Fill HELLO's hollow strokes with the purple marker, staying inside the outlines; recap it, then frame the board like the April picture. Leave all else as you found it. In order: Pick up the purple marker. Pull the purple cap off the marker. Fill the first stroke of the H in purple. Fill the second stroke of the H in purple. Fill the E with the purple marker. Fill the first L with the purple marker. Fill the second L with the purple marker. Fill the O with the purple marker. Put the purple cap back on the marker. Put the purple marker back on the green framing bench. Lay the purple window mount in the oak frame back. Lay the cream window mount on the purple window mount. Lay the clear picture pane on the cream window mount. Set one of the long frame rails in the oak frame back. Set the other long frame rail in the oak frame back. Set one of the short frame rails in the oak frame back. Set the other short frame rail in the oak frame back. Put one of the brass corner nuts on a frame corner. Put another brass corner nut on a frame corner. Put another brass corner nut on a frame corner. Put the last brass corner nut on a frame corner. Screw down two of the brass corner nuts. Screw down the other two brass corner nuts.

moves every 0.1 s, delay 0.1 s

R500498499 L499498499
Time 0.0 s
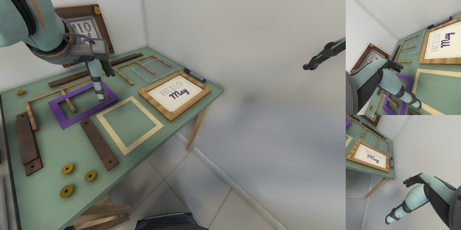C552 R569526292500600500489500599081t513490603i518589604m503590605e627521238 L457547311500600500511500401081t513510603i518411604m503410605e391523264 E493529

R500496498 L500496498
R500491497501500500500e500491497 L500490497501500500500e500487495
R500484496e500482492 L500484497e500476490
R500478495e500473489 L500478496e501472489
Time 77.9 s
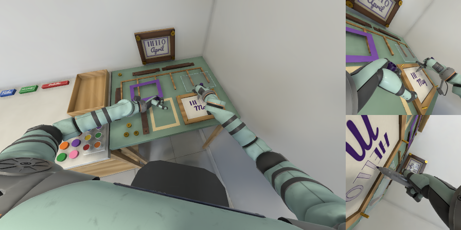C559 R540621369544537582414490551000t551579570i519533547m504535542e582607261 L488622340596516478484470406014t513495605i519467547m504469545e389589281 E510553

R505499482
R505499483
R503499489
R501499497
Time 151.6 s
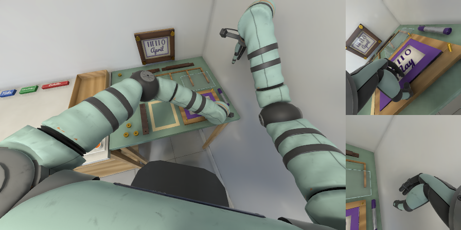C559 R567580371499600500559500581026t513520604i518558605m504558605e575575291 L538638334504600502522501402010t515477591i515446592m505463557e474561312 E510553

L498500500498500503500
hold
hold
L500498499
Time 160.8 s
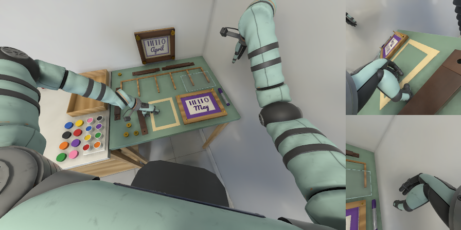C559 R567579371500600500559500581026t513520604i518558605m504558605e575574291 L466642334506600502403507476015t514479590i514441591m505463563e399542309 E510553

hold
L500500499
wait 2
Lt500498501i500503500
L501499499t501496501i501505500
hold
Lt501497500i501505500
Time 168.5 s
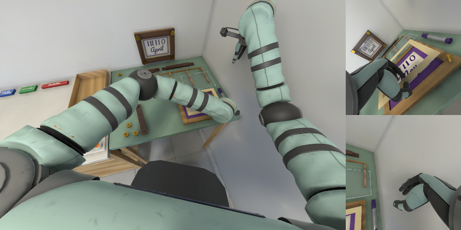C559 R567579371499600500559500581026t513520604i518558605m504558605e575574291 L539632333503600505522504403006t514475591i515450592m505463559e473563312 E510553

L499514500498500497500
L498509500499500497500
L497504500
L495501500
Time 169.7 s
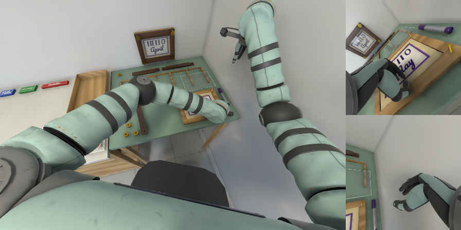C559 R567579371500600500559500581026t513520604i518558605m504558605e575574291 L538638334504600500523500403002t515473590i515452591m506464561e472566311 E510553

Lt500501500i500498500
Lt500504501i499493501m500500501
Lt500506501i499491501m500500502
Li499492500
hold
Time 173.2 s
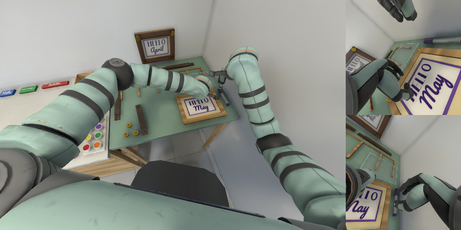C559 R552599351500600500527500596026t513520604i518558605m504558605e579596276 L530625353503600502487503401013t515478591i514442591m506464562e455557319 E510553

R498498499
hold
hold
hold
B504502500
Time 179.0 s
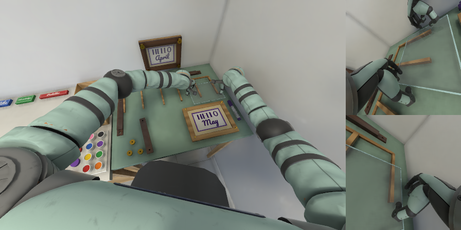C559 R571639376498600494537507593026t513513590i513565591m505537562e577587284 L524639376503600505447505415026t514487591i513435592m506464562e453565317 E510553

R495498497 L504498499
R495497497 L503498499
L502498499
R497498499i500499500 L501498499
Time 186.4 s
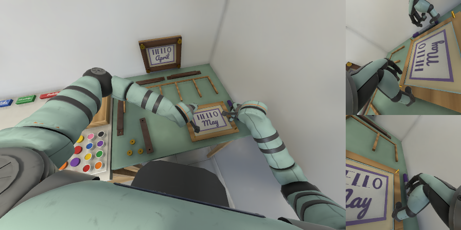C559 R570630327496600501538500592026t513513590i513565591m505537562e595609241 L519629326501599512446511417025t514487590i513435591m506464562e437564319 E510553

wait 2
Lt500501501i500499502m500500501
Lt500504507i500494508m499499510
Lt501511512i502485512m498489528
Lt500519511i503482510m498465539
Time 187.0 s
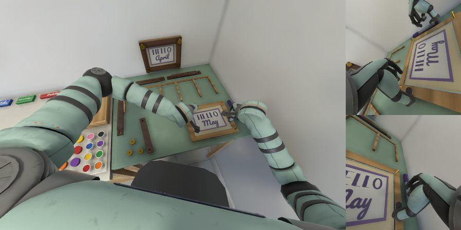C559 R569630327496600501538500592026t513513590i513565591m505537562e595609241 L519629326501599512446511417040t514494600i514423602m504460582e437564319 E510553

Lt501519506i504487505m499454532
Lt499513502i503493501m500462516
Li502496500m500475502
hold
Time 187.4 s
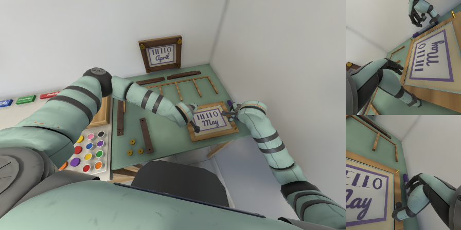C559 R569630327496600501538500592026t513513590i513565591m505537562e595609241 L519629326501599512446511417081t513510603i517411604m503414606e437564319 E510553

Lm500494499
R502491495500501500500 L491495499500502500500t499494501i500509501m500506500
R508479488500503499500 L476490500500505500500t499489501i500512501m500512500e475484502
R513476480500506499500 L462490501499508501500t500485501i500512501m500512500
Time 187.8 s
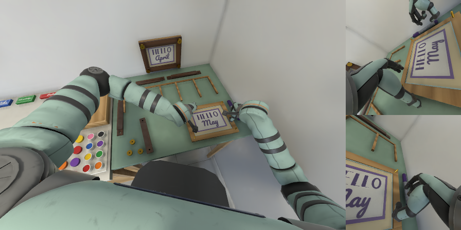C559 R572624323496600502541500591026t513513590i513566591m505537562e595609240 L512626326501599512442510420069t513502605i517421605m503420605e431561319 E510553

R517483472499508499500 L454494502498511501500t500488500i500511500m500512500
R521489468499509498500 L450497502498511501500t500489500i500510500m500511500
R523492467499509497500 L450498502498511501500t500497500i500502500m500502500e449478484
R523492467499509498500 L450499502498511501500t500498500i501500500m500501500e453477480
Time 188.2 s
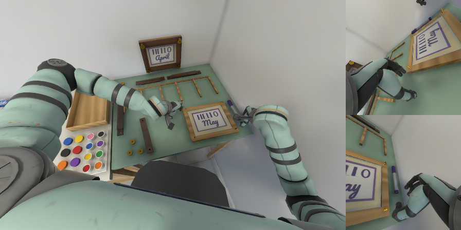C559 R580620312498600502551500586026t513513590i513566591m505537562e598610231 L494626328502600509430508429049t513491605i517430606m503430605e409553315 E510553

R522492467499509498500 L450499502498512501500t500499500i500501500m500501500e456475477
R517494475499507498500 L451499502498512501500t500493500i500505500m500504500e462475476
R509497488499504499500 L451499502498511501500t500499500i500501500m500502500e469474476
L451499503498511501500t500498500i500501500m500501500
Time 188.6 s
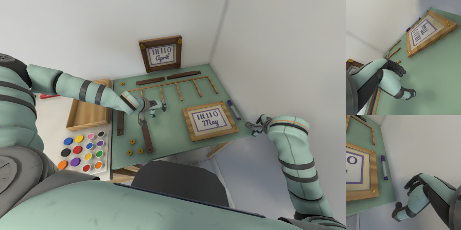C559 R587618302500600501559499580026t513513590i513566591m505537562e598611223 L469626329502600506417505444045t513488605i518432606m503431605e392542304 E510553

R500499499 L451499503498511501500t500501500m500501500
L451499501498511501500i500501500
L451499501498511501500
L455499502498511501500
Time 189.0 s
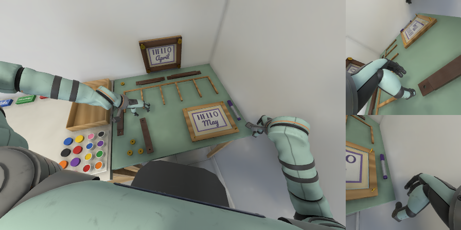C559 R587618302500600500560500580026t513513590i513566591m505537562e598611222 L448626330502600504409504459044t513489605i518432606m503432605e385529296 E510553

L460498503498509501500e509474501
L463498503498509502500e500488495
Re502499501 L459499502498510502500e492498489
L455500501498510502500e489504488
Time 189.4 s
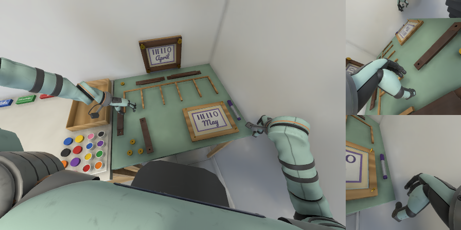C559 R587618302500600500560500580026t513513590i513566591m505537562e598611222 L430626331502600501404502472044t513489605i518432606m503432605e384522292 E510553

L464506500499508502500e491510493
L479515499499505502500e495516500
L490514500
L496509501500501500500
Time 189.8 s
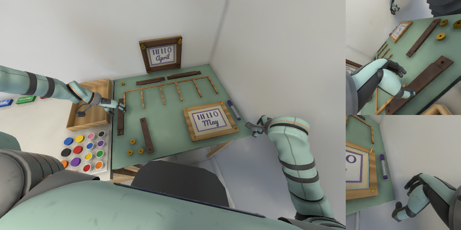C559 R588618302500600500560500580026t513513590i513566591m505537562e599611223 L421631331500600500402500478044t513489605i518432606m503432605e382528291 E510553

L499503500500501500500
hold
hold
hold
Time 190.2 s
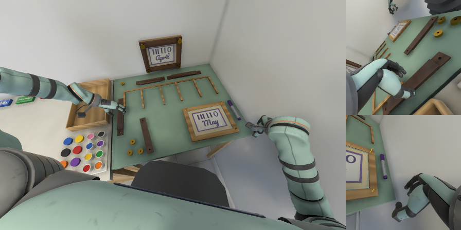C559 R587618302500600500560500580026t513513590i513566591m505537562e599611223 L421632332500600499402500479044t513489605i518432606m503432605e382529291 E510553

hold
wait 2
R501499499
R502499499 L501499499
hold
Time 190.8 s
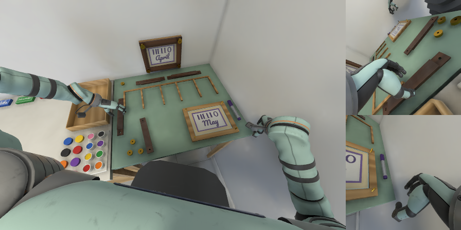C559 R588618302500600500560500580026t513513590i513566591m505537562e599610222 L421632332500600499402500479044t513489605i518432606m503432605e382529291 E510553

L501498499
hold
hold
L500505500e498510501
L500512501501501500500e498514502
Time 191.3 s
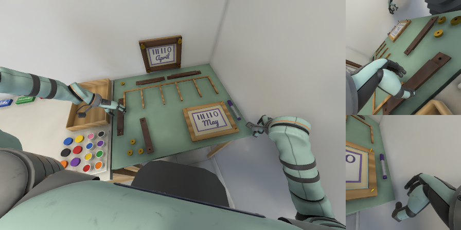C559 R588618302500600500560500580026t513513590i513566591m505537562e599610222 L421633332500600499402500479044t513489605i518432606m503432605e381530291 E510553

R500499499 L500513501e500514505
L501510500
L500505499
hold
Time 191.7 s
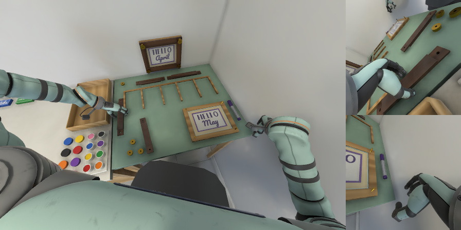C559 R588619302500600500560500580026t513513590i513566591m505537562e599610222 L421638332500600500402500480044t513489605i518432606m503432605e382534292 E510553

hold
hold
L501498499t500495500i500505500m500506500
Lt500489500i500511500m500512500
Lt500489500i500511500
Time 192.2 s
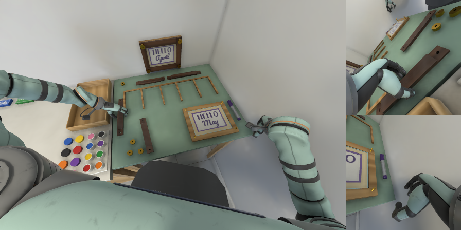C559 R588618302500600500560500580026t513513590i513566591m505537562e599610222 L421638332500600500402500480035t513485605i518437606m503438606e382534292 E510553

Lt500495499i500503499m500502499
Lt500492498i500504499m500502499
Lt501486496i500507498m500503498
Lt501487497
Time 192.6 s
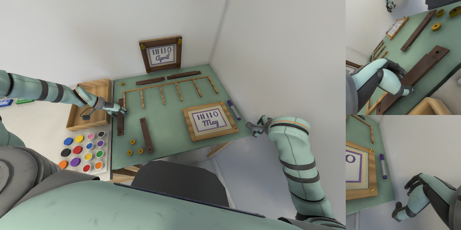C559 R588618302500600500560500580026t513513590i513566591m505537562e599610222 L421638332500600500402500480028t513481604i518440605m503440605e382534292 E510553

Lt501487497i499510498m500506498
hold
hold
hold
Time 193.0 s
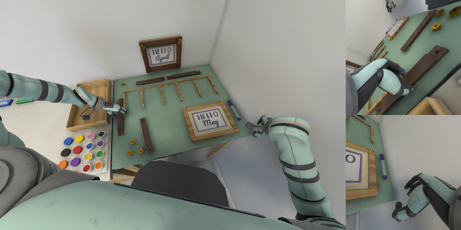C559 R588618302500600500560500580026t513513590i513566591m505537562e599610222 L421638332500600500402500480027t513480604i517441605m503441605e382534292 E510553

hold
L500480499e495491491
L503462498500501500500e490482481
L514461496500505500500e494483486
L527471493500509500500e500490496
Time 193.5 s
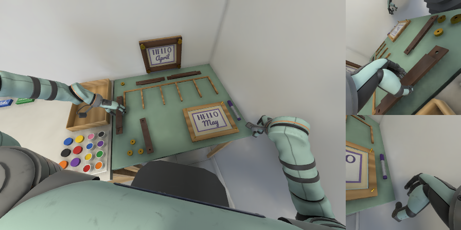C559 R588619302500600500560500580026t513513590i513566591m505537562e599610222 L422629332500600500402500482027t513481604i517441605m503441605e379529287 E510553

L538483492500513500500e507496509
L544494490499516500500e514500520
L547498489500517500500
L547499489500517500500
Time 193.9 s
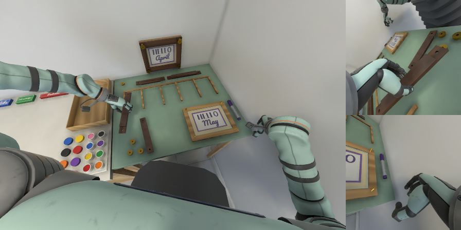C559 R588618302500600500560500580026t513513590i513566591m505537562e599610222 L439623328500600500400500503027t513481604i517441605m503441605e384527294 E510553

L547498488500516499500
L547498488500516499500
L547498488500517500500
L546498489500517500500
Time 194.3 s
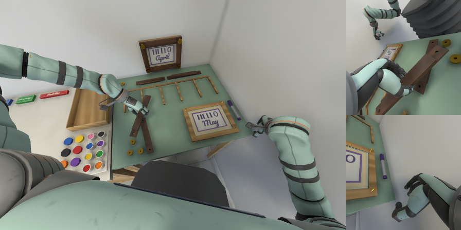C559 R588618302500600500560500580026t513513590i513566591m505537562e599610222 L460623324500600500404500528027t513481604i517441605m503441605e397528306 E510553

L546498489500516499500
L546498489500516499500
L546498489500516500500
L546498488500516500500t500487497i500509498
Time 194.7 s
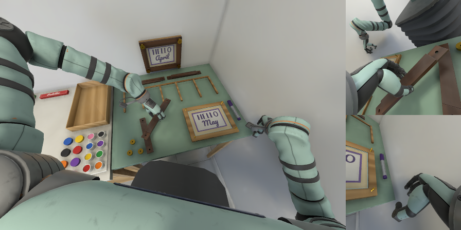C559 R588618302500600500560500580026t513513590i513566591m505537562e599610222 L480623319500600500414500551027t513481604i517441605m503441605e414529316 E510553

L546498488500516499500
L546498489500517499500
L546499489501517499500
L546499489501516499500
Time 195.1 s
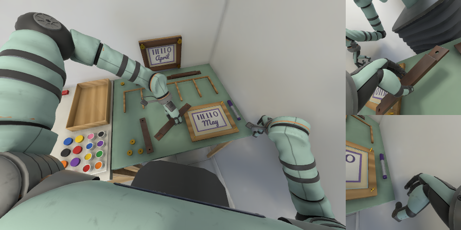C559 R588618302500600500560500580026t513513590i513566591m505537562e599610222 L501623314500600499430500571027t513481604i517441605m503441605e435533321 E510553

L545498489500516499500
L545498489500516499500
L545498489500516500500
L546498488501516500500
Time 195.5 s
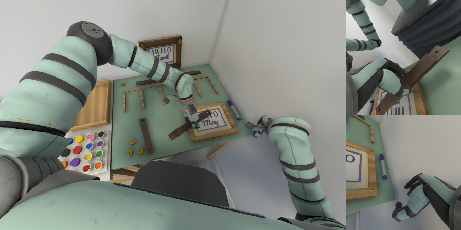C559 R588618302500600500560500580026t513513590i513566591m505537562e598610222 L521623310500600499450501587027t513480604i517441605m503441605e456538320 E510553

L546499488501516499500
L543500490501515499500
L534504492500512499500
L523508494500509499500
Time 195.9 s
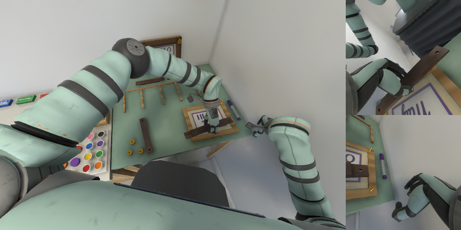C559 R587619302500600500560500580026t513513590i513566591m505537562e598610222 L541623305500600499472500596027t513480604i517441605m503441605e477545313 E510553

L513507496501505499500
L507504497501503499500
hold
hold
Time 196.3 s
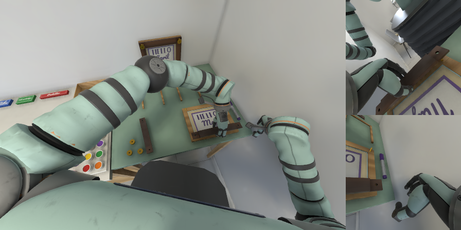C559 R587619302500600500560500580026t513513590i513566591m505537562e598610222 L547627304500600499480501598027t513480604i517441605m503441605e483549309 E510553

hold
hold
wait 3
L497499500
hold
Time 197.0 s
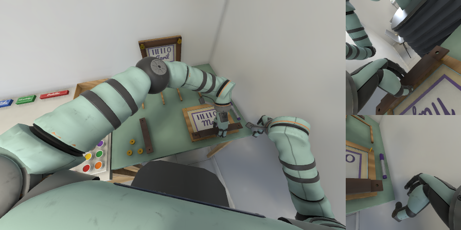C559 R587619302500600500560500580026t513513590i513566591m505537562e598610222 L546627304501600500479501598027t513480604i517441605m503441605e483549309 E510553

hold
hold
L498502498500501501500
L498505498
L499505499500501501500
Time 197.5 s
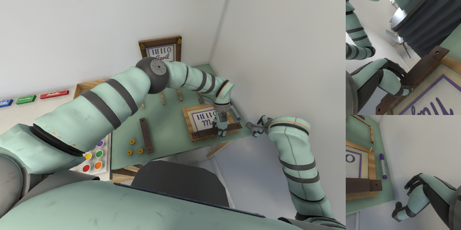C559 R587619302500600500560500580026t513513590i513566591m505537562e598610222 L546628304500600499480500598027t513480604i517441605m503441605e483551308 E510553

L499503500e501509497
L499502499e498510500
L498502499e498508500
hold
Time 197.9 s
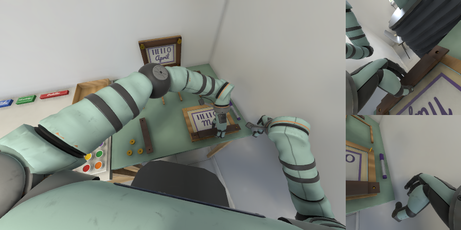C559 R587618302500600500560500580026t513513590i513566591m505537562e598610222 L546630304499600499481500598027t513480604i517441605m503441605e483554308 E510553

hold
hold
hold
hold
L499502498
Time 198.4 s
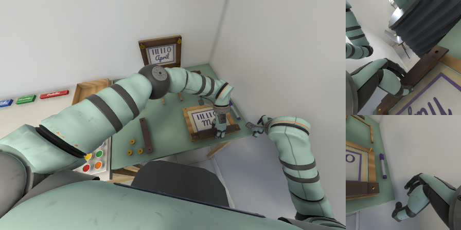C559 R587618302500600500560500580026t513513590i513566591m505537562e598610222 L546630304499600499481500598027t513480604i517441605m503441605e483554308 E510553

L499505497501500499500
L499506498e498511498
L499505499e499513498
L499504498e500509498
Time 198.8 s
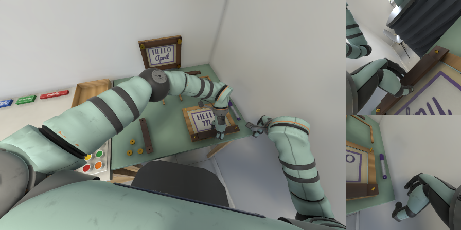C559 R587619302500600500560500580026t513513590i513566591m505537562e598610222 L546634304500600500481500598027t512481604i517441605m503441605e483558308 E510553

L499502498e501507499
L499500499
Lt500487497m500504500
hold
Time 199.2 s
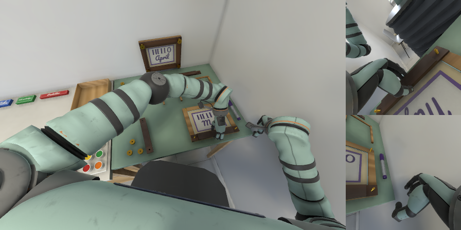C559 R588619302500600500560500580026t513513590i513566591m505537562e598610222 L546634303500600500481500598028t512481604i517441605m503441605e483559307 E510553

hold
Lt500493499i500505499m500502499
Lt500501500i500501500m500500499
Li500499500m500499499
Lt500501500i500498500m500498500
Lt500501500i500497500m500497500
Lt500502500i500497500m500497500
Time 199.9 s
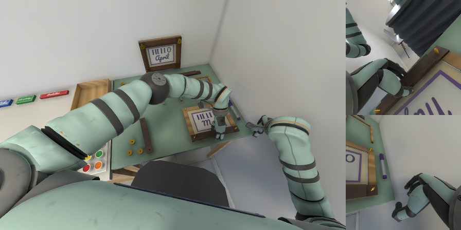C559 R587619302500600500560500580026t513513590i513566591m505537562e598610222 L546634303500600500481500598032t512483605i518439605m503439605e482559307 E510553

Lt500506500i500494500m500495500
Lt500505500
Lt500503500i500497500
hold
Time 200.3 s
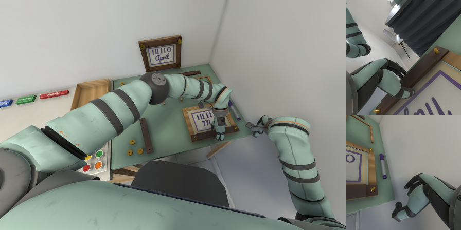C559 R587618302500600500560500580026t513513590i513566591m505537562e598610222 L546634303500600500481500598042t512488605i518434605m503434605e482559307 E510553

hold
L498495499
L498490499e497499502
L499484499e495497504
L496478500500498500500
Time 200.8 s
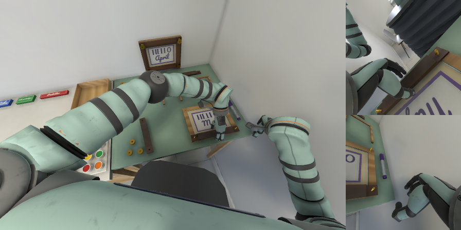C559 R587619302500600500560500580026t513513590i513566591m505537562e598610222 L546632303500600500481500598042t512488605i518433605m503434605e481558309 E510553

L491474503500494500500
L486477505499489500500
L481485507499485500500
L478492508500484500500
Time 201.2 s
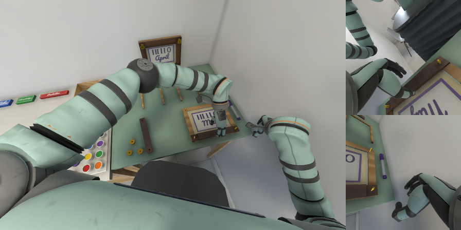C559 R587619302500600500560500580026t513513590i513566591m505537562e598610222 L541622306500600500466500594042t512488605i518433605m503434605e470551316 E510553

L479494508500483500500
L479493508500483500500
L479493508500483500500
L479494508499483500500
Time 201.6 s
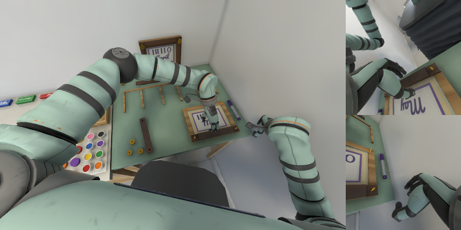C559 R588618302500600500560500580026t513513590i513566591m505537562e598610222 L533620309500600501446499584042t512488605i518433605m503434605e455548321 E510553

L479494508499484500500
L478494508500484500500
L478493508500483500500
L479493508500483500500
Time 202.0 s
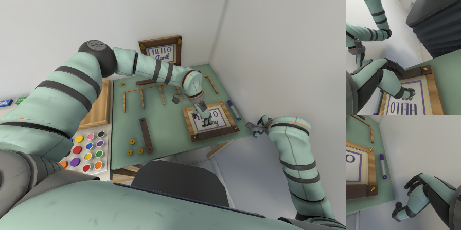C559 R588618302500600500560500580026t513513590i513566591m505537562e598610222 L523617314500600500424500565042t512488605i518433605m503434605e441544322 E510553

L479494508500483500500
L484495506500487500500
L492497502
L498498500500499500500
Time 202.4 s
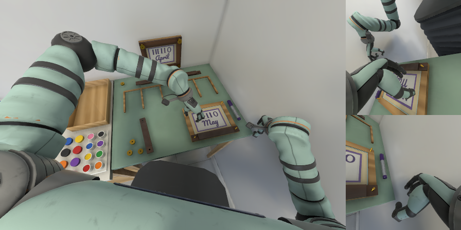C559 R588618302500600500560500580026t513513590i513566591m505537562e599610222 L517616316500600500413500550042t512488605i518433605m503434605e433540322 E510553

hold
hold
hold
hold
